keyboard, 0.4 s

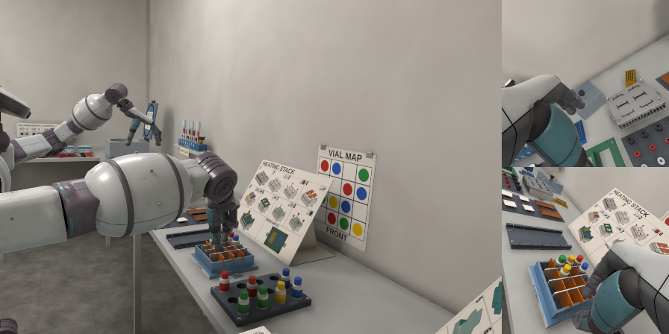R -58 342 849, 1 99 14, 30 -13 94, 12, tips 22 35 154, 23 81 155, 9 54 93. L -505 170 1591, 0 100 0, -84 0 -55, 119, tips 22 14 152, 30 -130 154, 6 -130 154. Base. Camera 458, 1 16 99, 100 -5 0

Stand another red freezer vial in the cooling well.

R> d13 f16 s61
